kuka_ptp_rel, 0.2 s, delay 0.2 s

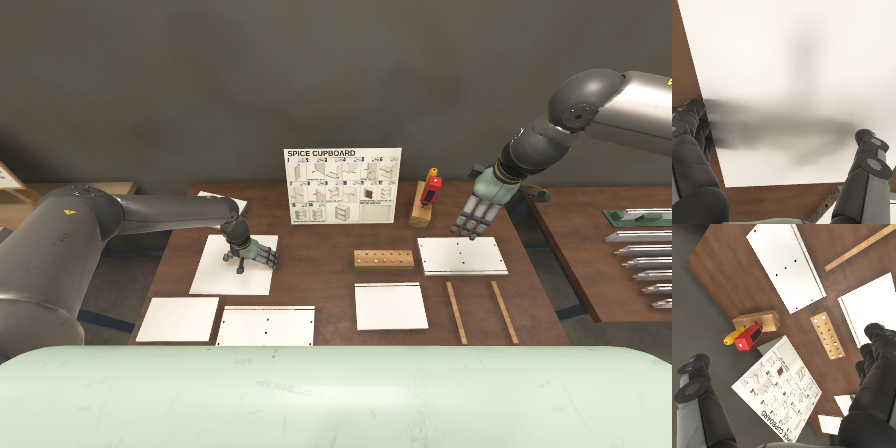R joints 109 64 -112 119 -77 -9 -10, 504 -348 364, 25 -8 -97, -86 43 -26, 126, tips 0 -92 134, 23 90 136, 0 90 136, -23 90 136. L joints 68 35 -120 71 -47 -9 39, 498 316 13, 0 9 -100, 2 100 9, 126, tips 0 91 135, 23 -89 137, 0 -89 137, -23 -89 137. Torso joints 922. Base. Head 0 57. Camera 124 -1 855, 54 0 -84, 0 -100 0

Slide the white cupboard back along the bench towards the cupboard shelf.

L: PTP_REL {A1 -0.01, A2 1.73, A3 -0.35, A4 -0.97, A5 0.95, A6 1.18, A7 -2.27}
